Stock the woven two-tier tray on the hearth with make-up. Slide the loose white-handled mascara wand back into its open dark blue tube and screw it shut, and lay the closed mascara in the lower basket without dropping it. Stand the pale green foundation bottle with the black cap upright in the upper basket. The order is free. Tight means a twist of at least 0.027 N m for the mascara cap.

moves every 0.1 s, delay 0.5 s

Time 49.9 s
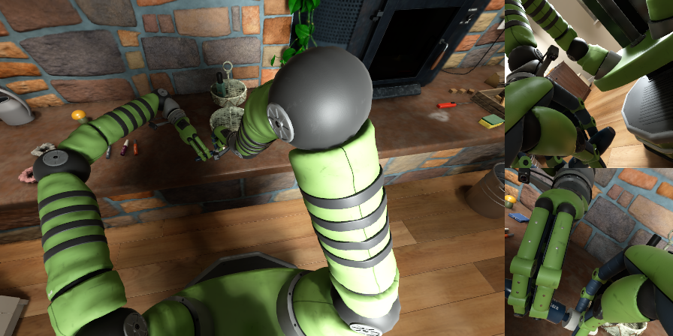C552 R468651393477593529455463582015t515526647i524556645m507555643e516536301 L453651384542588478445544571019t516474648i523440644m506439644e385603330

R504500501
hold
hold
hold
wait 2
R500500500
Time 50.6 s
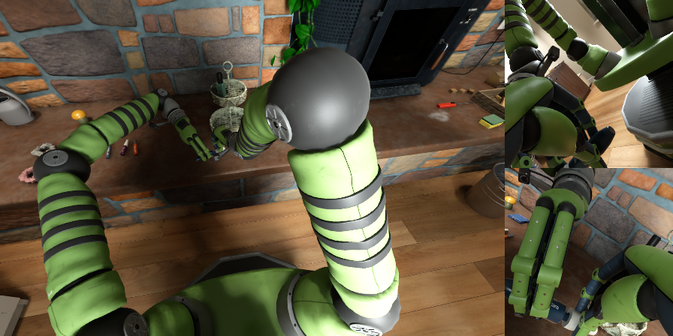C552 R468652393476593530456463581015t515526647i524556645m507555643e516536301 L453651384542588479445544571019t516474648i523440644m506439644e385603330

hold
hold
hold
R500499499 Lt500486499
R499499499
hold
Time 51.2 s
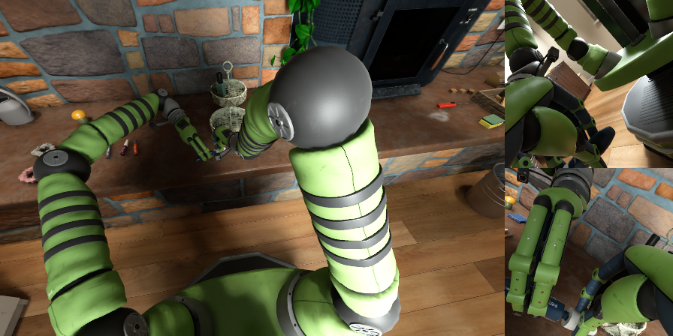C552 R468652393476593530456463581015t515526647i524556645m507555643e516536301 L453651384542588479445544571019t516474648i523440644m506439644e385603330

hold
hold
hold
R501499499
hold
hold
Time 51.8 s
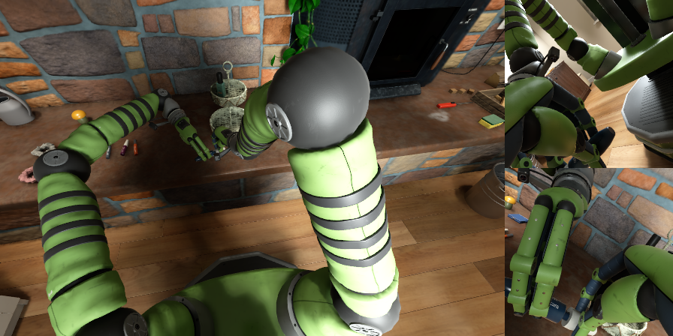C552 R468652393476593530456463581015t515526647i524556645m507555643e516536301 L453651384542588479445544571020t515475647i523440644m506439644e385603330

R501498499
hold
R500498498
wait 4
Rt503516500i498487495m499497499
R499499498
hold
